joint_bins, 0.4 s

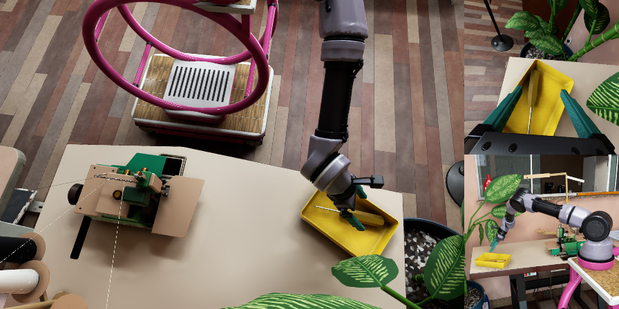R joints 42 73 -39 68 75 63 51, 701 -763 132, 57 -14 -81, -9 -99 11, 80. Camera 440 -978 964, -12 36 -92, 98 17 -6

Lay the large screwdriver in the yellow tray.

done
